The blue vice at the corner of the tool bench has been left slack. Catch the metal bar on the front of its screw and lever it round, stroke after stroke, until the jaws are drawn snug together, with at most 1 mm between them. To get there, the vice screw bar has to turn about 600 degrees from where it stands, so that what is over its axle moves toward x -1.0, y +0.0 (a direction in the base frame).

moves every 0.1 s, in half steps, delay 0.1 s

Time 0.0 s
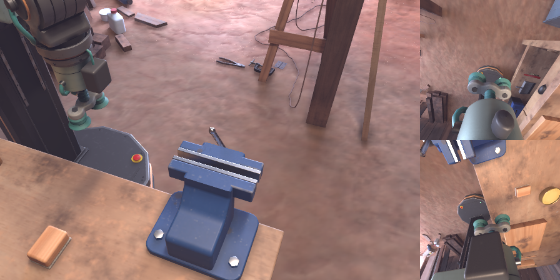C547 R452591351501600500463500407040e394490378 L519580456501600500463501407040e457498500

hold
R508500503497500499500
R518500507493502494500
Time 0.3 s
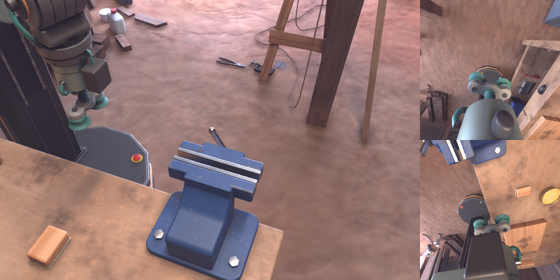C547 R452591351501600500463500407040e394490378 L519580456501600500463501407040e457498500

R534502513487506490500
R552504519481508487500
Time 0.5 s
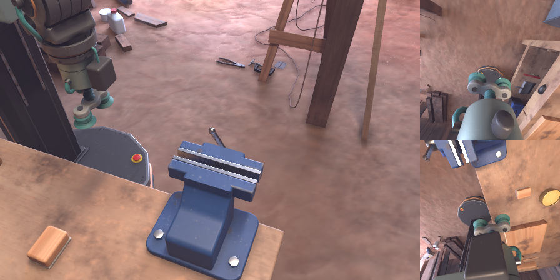C547 R455591352503600497462498407040e395490379 L519580456501600500463501407040e457498500

R567508523476508485500
R576510523472508482500 L501500502
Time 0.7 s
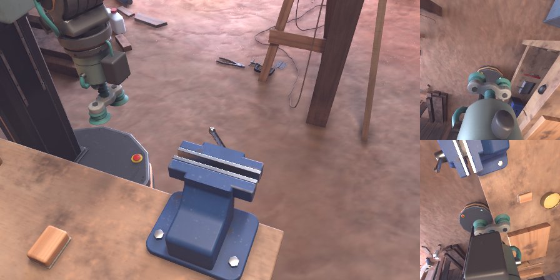C547 R463592355509599486458491410040e400491383 L519580456501600500463501407040e457498500

R582510523471510480500
R584512522469510479500
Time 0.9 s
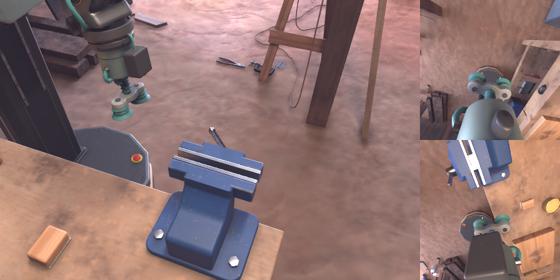C547 R469593357514597478455486412040e403492386 L519580456501600500463501407040e457498500

R584514522469510479500
R584516517469510479500
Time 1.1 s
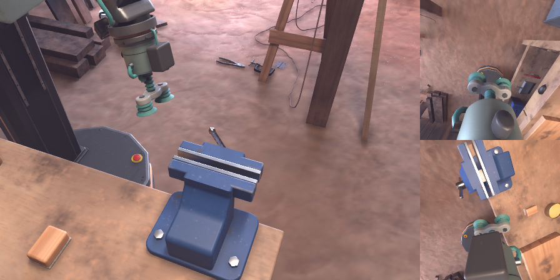C547 R479594359520592467451480415040e410494392 L519580456501600500463501407040e457498500

R585518515468510477500
R586522512468512477500
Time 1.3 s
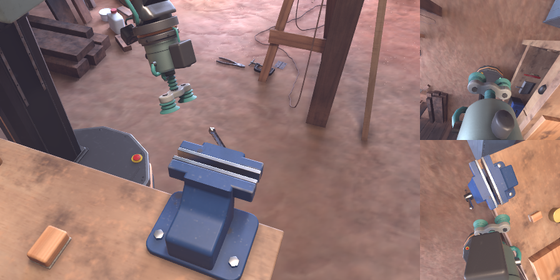C547 R490597361526584453444474421040e421501401 L519580456501600500463501407040e457498500

R585524508469512479500
R583524505469510479500
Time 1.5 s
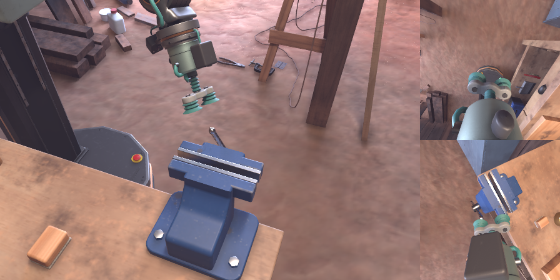C547 R497599362529579445440470426040e424504405 L519580456501600500463501407040e457498500

R584526502469510479500e559594529
R583530500468510477500e558610512
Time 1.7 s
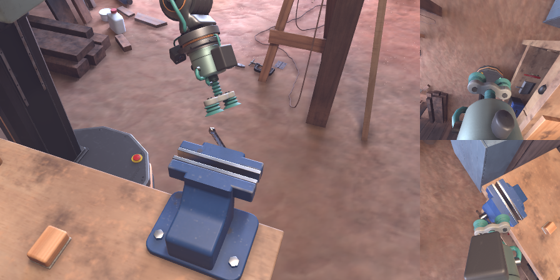C547 R506601362532570436435467431040e431513411 L519580456501600500463501407040e457498500

R577530496469510479500e549616511
R567528494472508482500e540618517
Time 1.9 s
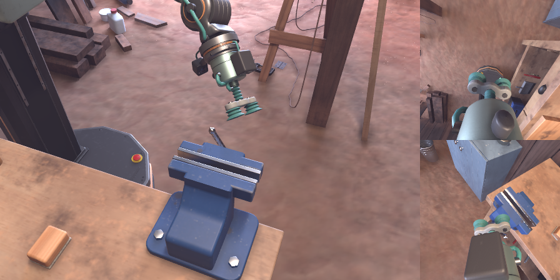C547 R515605362535560428430465438040e437524412 L519580456501600500463501407040e457498500

R550522493478508486500
R535516495484506489500
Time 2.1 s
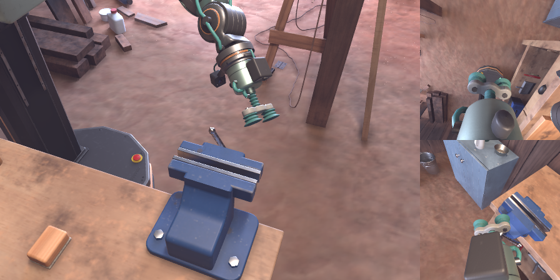C547 R522608362535551422426464443040e442537413 L519580456501600500463501407040e457498500

R521508497489502494500
R508504499
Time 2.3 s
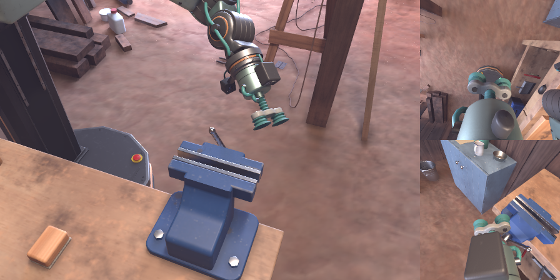C547 R525609361535545418424464447040e444548416 L519580456501600500463501407040e457498500

hold
R500500500499500498500
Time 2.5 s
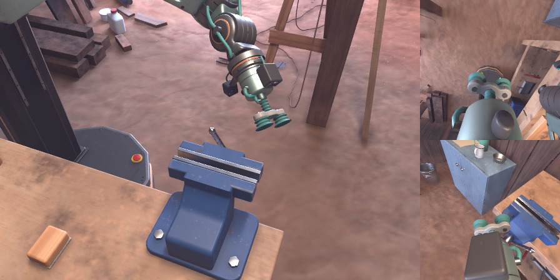C547 R526609361536545418424463447040e444549416 L519580456501600500463501407040e457498500

hold
hold
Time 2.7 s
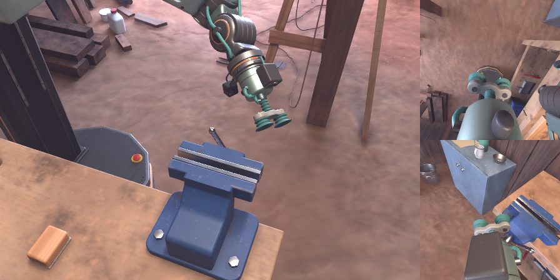C547 R526609361536544418423464447040e444549416 L519580456501600500463501407040e457498500

R495506498
R489516496
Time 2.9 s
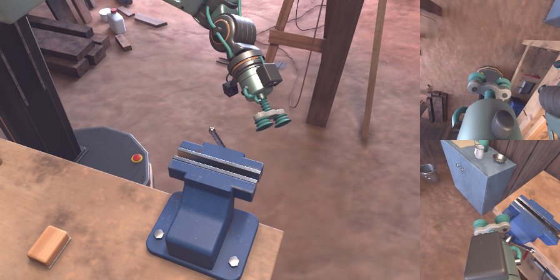C547 R526609361536544418423464447040e445549416 L519580456501600500463501407040e457498500

R480526494
R469532494e498492475
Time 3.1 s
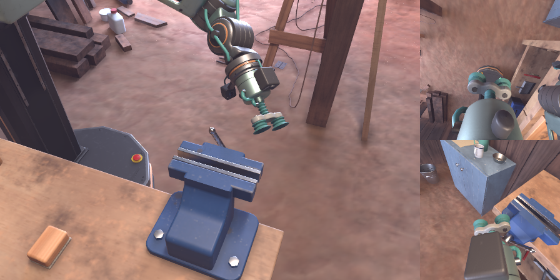C547 R524612361536544418423464447040e444549416 L519580456501600500463501407040e457498500

R462530497500498500500e497484469
R459528501502498499500e494480468
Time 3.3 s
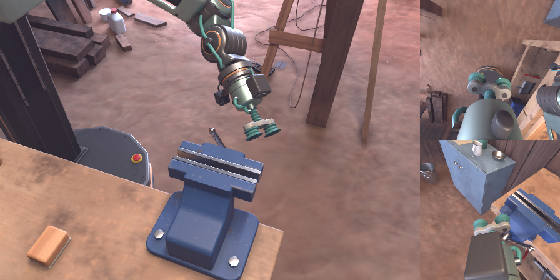C547 R520615360536544418423464447040e444548414 L519580456501600500463501407040e457498500

R457522506502498499500e494478472
R459516512503498501500
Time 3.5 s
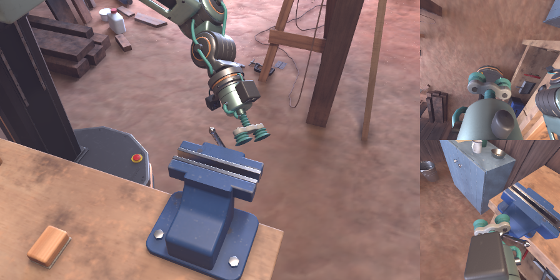C547 R516618360537545419424465446040e444546410 L519580456501600500463501407040e457498500

R459516516504496500500
R455516518505494498500
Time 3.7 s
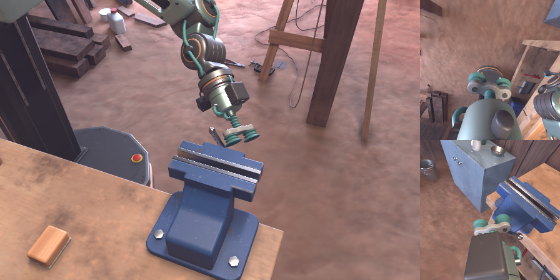C547 R512620362538545420425465445040e443543408 L519580456501600500463501407040e457498500

R453526517505492498500
R453536517505490498500
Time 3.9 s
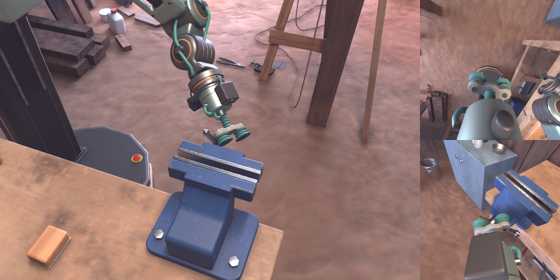C547 R507622364541546421426467442040e442540407 L520580456501600500463501407040e457498500

R460548513508490499500
R470558511508490499500
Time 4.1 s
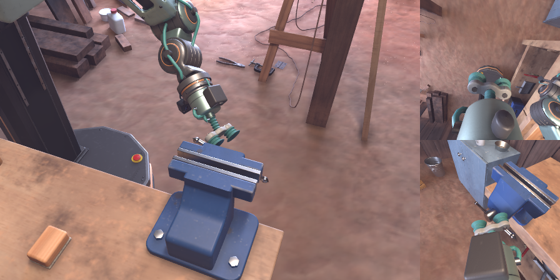C547 R503625366545547424428469438040e442538406 L519580456501600500463501407040e457498500

R484564507508492499500
R501562502508492499500
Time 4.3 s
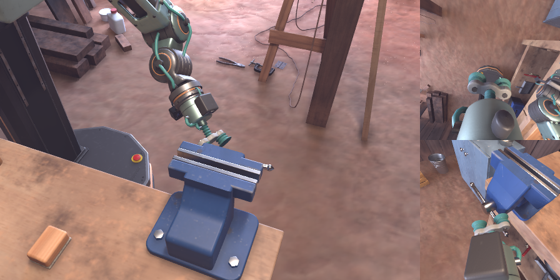C547 R500631366548549427430471435040e442540404 L519580456501600500463501407040e457498500

R515558495
R526554489504496498500
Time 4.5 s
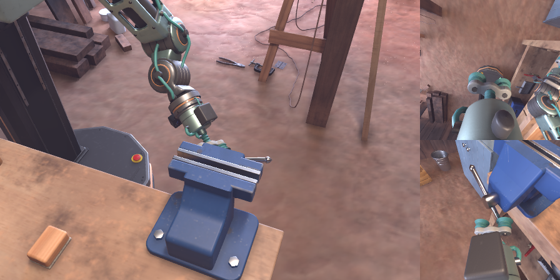C547 R501638367550551429432473432040e442544403 L519580456501600500463501407040e457498500

R537546484
R548534479500500500500
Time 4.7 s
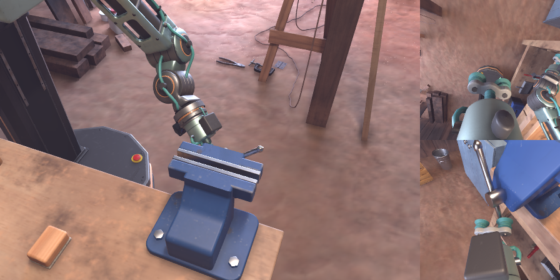C547 R504643365551551430432473431040e443549403 L519580456501600500463501407040e457498500

R553522477498502501500
R559508476496504502500
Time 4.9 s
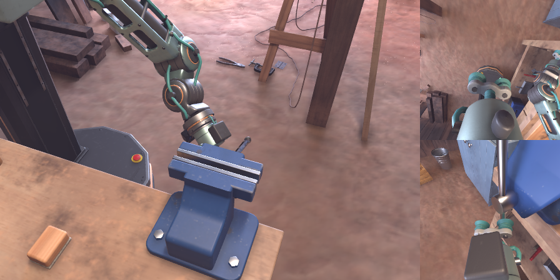C547 R509646363550551430432473432040e444555403 L519580456501600500463501407040e457498500

R562492472495506502500
R559478470495508502500
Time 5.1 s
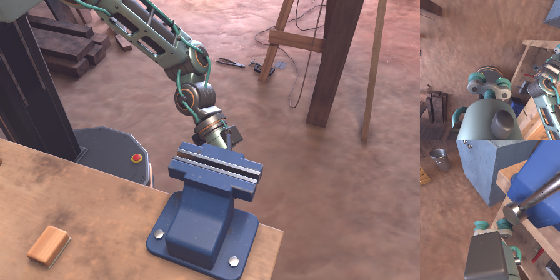C547 R514647361548550428430471434040e444561404 L519580456501600500463501407040e457498500

R555462471495508502500
R547450473493508503500
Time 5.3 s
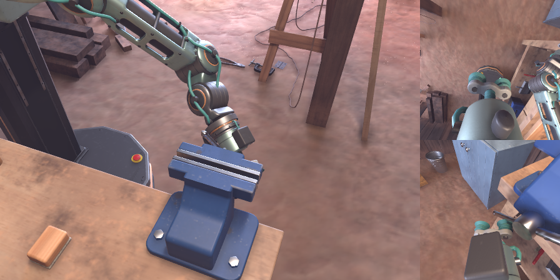C547 R520645359545549425428470437040e444566406 L519580456501600500463501407040e457498500

R534444478493510503500
R518440486495510502500
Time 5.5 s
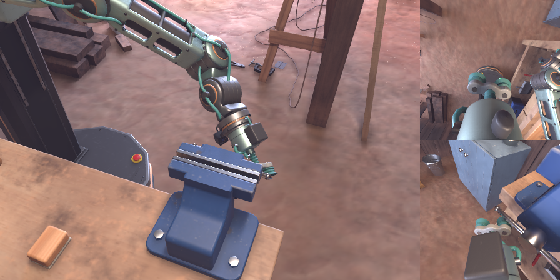C547 R524640356542547423427468440040e444569408 L520580456501600500463501407040e457498500

R501432493495508502500
R488432499495506502500
